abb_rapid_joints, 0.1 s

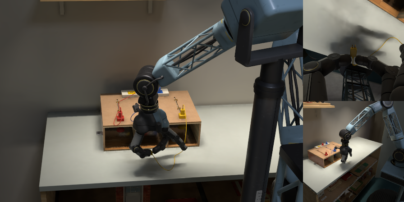R joints 10 28 57 117 145 -55 -41, 518 302 66, 3 -8 -100, 30 -95 8, 7, tips 0 -17 158, 30 110 168, 0 13 160, -30 111 168. Torso joints 381. Base. Camera -853 616 985, 87 -19 -45, -21 -98 2
MoveAbsJ [10.3,28.1,57.1,116.5,145.3,-54.6,-41.3], vmax, fine, tool0;
g_MoveTo 6.8;
Set_thumb [0.0,-16.7,157.9];
Set_index [30.3,110.2,167.6];
Set_middle [0.0,13.4,159.9];
Set_ring [-30.3,110.5,168.0];
Set_torso [380.6];
Set_base [0.0,0.0,0.0];

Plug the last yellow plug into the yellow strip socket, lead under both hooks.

MoveAbsJ [17.2,20.6,60.0,116.5,150.5,-52.0,-43.9], vmax, fine, tool0;
g_MoveTo 0.0;
Set_thumb [0.0,-15.2,156.9];
Set_index [30.3,110.4,167.5];
Set_middle [0.0,10.5,158.5];
Set_ring [-30.3,109.6,167.9];
Set_base [0.1,0.0,0.0];
